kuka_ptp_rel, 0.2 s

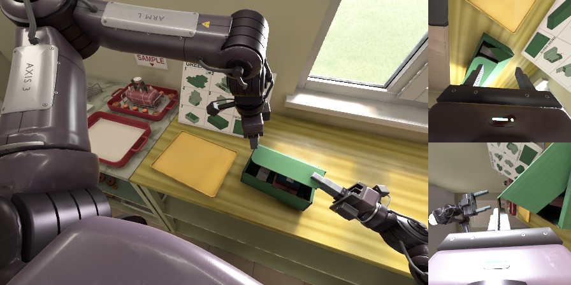R joints 82 64 -125 106 31 38 -22, 475 -86 1039, 23 97 2, 9 0 -100, 2. L joints 125 40 -110 116 -71 10 104, 488 118 1104, 29 -10 -95, 85 48 21, 72. Torso joints 766. Base. Head 30 49. Camera 122 39 1474, 57 33 -75, 50 -87 0

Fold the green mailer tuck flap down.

R: PTP_REL {A1 -2.39, A2 -1.88, A3 -0.14, A4 -2.28, A5 4.61, A6 0.78, A7 -6.20}
R: GRIP(0.1)
L: PTP_REL {A1 -0.79, A2 -7.72, A3 -0.01, A4 -7.46, A5 -0.74, A6 5.47, A7 -6.14}
